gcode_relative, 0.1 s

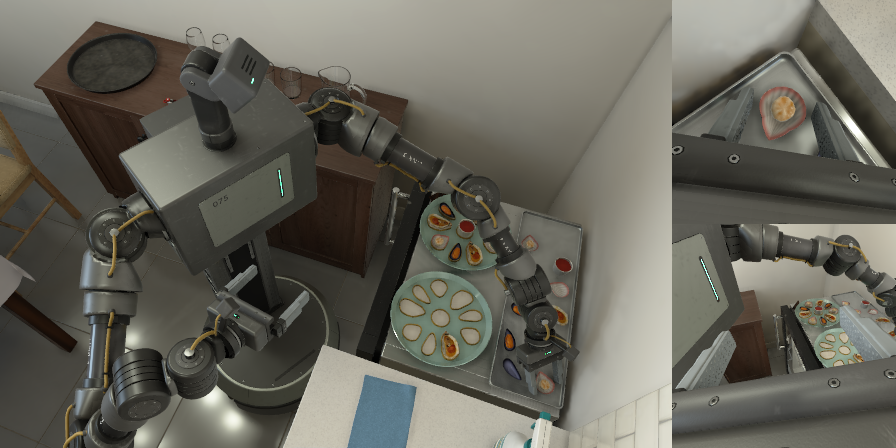R 350 -79 420, -28 93 -24, 93 33 17, 110. L 788 374 -6, 60 -18 -78, -29 -96 0, 62. Base. Camera 731 -246 1256, -42 34 -84, 62 78 0

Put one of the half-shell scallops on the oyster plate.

T2 G91 G1 X0.3 Y-0.3 Z0.5 A0.0 B0.0 C0.0 S43.8
